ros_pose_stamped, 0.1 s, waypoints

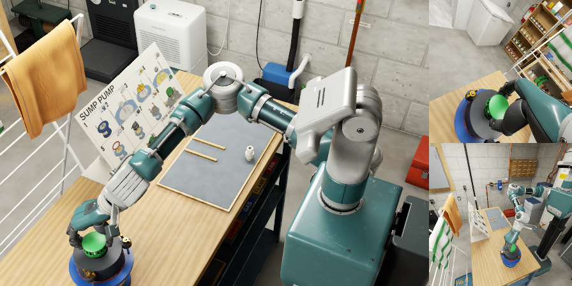R 567 127 185, 0 -1 -100, 91 41 0, 50, tips 16 14 124, 24 78 125, 6 78 125, -10 43 56, -22 42 51. Base. Camera -16 620 1194, 33 -64 -70, -89 -45 -1
pose: {position: {x: 0.5667, y: 0.1272, z: 0.1847}, orientation: {x: 0.541, y: 0.841, z: -0.003, w: 0.004}}
gripper: {position: 0.0496}
thumb: {thumb_x: 0.0156, thumb_y: 0.0137, thumb_z: 0.1244}
index: {index_x: 0.0244, index_y: 0.0784, index_z: 0.1255}
middle: {middle_x: 0.0064, middle_y: 0.0782, middle_z: 0.1252}
ring: {ring_x: -0.0101, ring_y: 0.0432, ring_z: 0.0560}
little: {little_x: -0.0218, little_y: 0.0415, little_z: 0.0514}
base: {forward: 0.0000, left: 0.0000, turn_left: 0.000}

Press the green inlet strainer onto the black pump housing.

pose: {position: {x: 0.5667, y: 0.1251, z: 0.1766}, orientation: {x: 0.540, y: 0.842, z: -0.004, w: 0.004}}
gripper: {position: 0.0347}
thumb: {thumb_x: 0.0189, thumb_y: 0.0534, thumb_z: 0.1124}
index: {index_x: 0.0218, index_y: 0.0559, index_z: 0.1205}
middle: {middle_x: 0.0058, middle_y: 0.0569, middle_z: 0.1185}
ring: {ring_x: -0.0104, ring_y: 0.0427, ring_z: 0.0561}
little: {little_x: -0.0212, little_y: 0.0406, little_z: 0.0522}
base: {forward: -0.0001, left: -0.0001, turn_left: 0.000}
